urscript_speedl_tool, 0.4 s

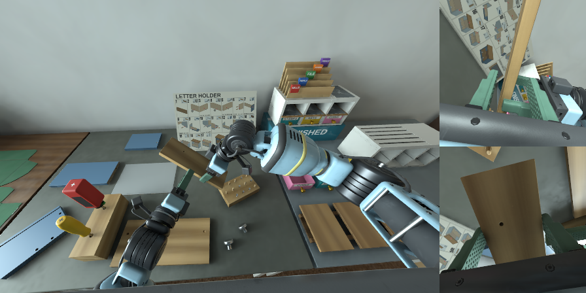R -43 433 321, -48 87 14, -28 0 -96, 80. L -107 412 277, 31 0 95, 47 -87 -15, 44. Base. Head -3 45. Camera 1345, 0 70 71, 100 0 0

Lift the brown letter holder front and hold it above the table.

speedl(in_tool([0.000, 0.000, 0.000, 0.00, 0.00, 0.00]), a=5) # right
rq_move(94) # right
speedl(in_tool([0.003, -0.001, 0.137, 0.00, 0.00, 0.00]), a=5) # left
rq_move(154) # left
set_base([0.000, 0.000, 0.000])
set_head([0.00, 0.00])
